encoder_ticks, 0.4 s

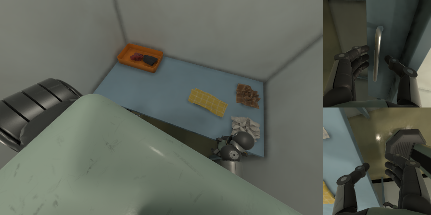R joints -11 11 -21 115 40 -101 161, 372 -196 846, 3 2 -100, -100 -5 -3, 36, tips 0 -28 145, 23 26 146, 0 26 146, -23 26 146. L joints -13 19 -39 29 67 34 -105, 314 449 710, 97 18 -18, 18 2 98, 37, tips 0 28 145, 23 -27 147, 0 -27 147, -23 -27 147. Torso joints 870. Base. Head 31 63. Camera 105 34 1576, 39 24 -89, 52 -85 0
1921,2177,1808,3357,2499,900,3881,36,0,-28,145,23,26,146,0,26,146,-23,26,146,1894,2267,1603,2376,2816,2436,851,37,0,28,145,23,-27,147,0,-27,147,-23,-27,147,870,0,0,2048,2406,2764

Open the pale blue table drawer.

1921,2177,1808,3357,2499,900,3881,37,0,-28,145,23,27,146,0,26,146,-23,26,146,1894,2267,1603,2376,2816,2436,851,21,0,18,145,23,-19,147,0,-19,147,-23,-19,147,870,0,0,2048,2405,2764
